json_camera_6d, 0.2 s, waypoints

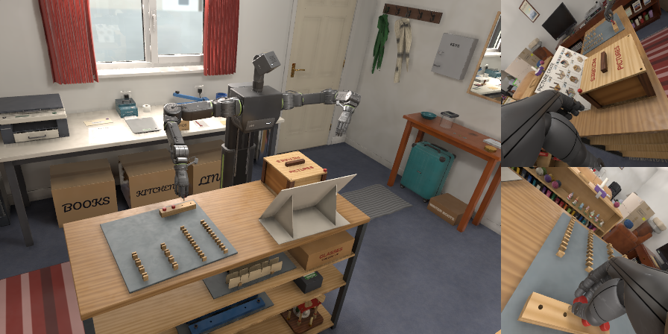R -314 131 1732, -8 87 48, 25 48 -84, 8, tips 13 29 104, 19 48 105, 3 52 106, -10 44 102, -23 46 92. L 509 -204 2073, -9 87 48, 48 -39 79, 81, tips 13 10 103, 18 -89 104, 3 -90 105, -11 -90 102, -24 -88 86. Base. Camera 1079, 9 -87 -48
{"right": {"position": [-0.314, 0.131, 1.732], "rotation": [0.965, -0.048, 0.259, 0.249, 0.483, -0.839], "gripper": 0.008, "thumb": [0.013, 0.029, 0.104], "index": [0.019, 0.048, 0.105], "middle": [0.003, 0.052, 0.106], "ring": [-0.010, 0.044, 0.102], "little": [-0.023, 0.046, 0.092]}, "left": {"position": [0.509, -0.204, 2.073], "rotation": [-0.875, -0.298, 0.382, 0.477, -0.388, 0.789], "gripper": 0.081, "thumb": [0.013, 0.010, 0.103], "index": [0.018, -0.089, 0.104], "middle": [0.003, -0.090, 0.105], "ring": [-0.011, -0.090, 0.102], "little": [-0.024, -0.088, 0.086]}, "base": [0.000, 0.000, 0.000]}

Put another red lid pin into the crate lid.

{"right": {"position": [-0.270, 0.084, 1.715], "rotation": [0.971, -0.035, 0.237, 0.224, 0.485, -0.845], "gripper": 0.000, "thumb": [0.015, 0.043, 0.099], "index": [0.017, 0.040, 0.103], "middle": [0.004, 0.044, 0.103], "ring": [-0.010, 0.044, 0.102], "little": [-0.023, 0.046, 0.092]}, "left": {"position": [0.509, -0.204, 2.073], "rotation": [-0.875, -0.299, 0.382, 0.477, -0.387, 0.789], "gripper": 0.081, "thumb": [0.013, 0.010, 0.103], "index": [0.018, -0.089, 0.104], "middle": [0.003, -0.090, 0.105], "ring": [-0.011, -0.090, 0.102], "little": [-0.024, -0.088, 0.086]}, "base": [0.000, 0.000, 0.000]}
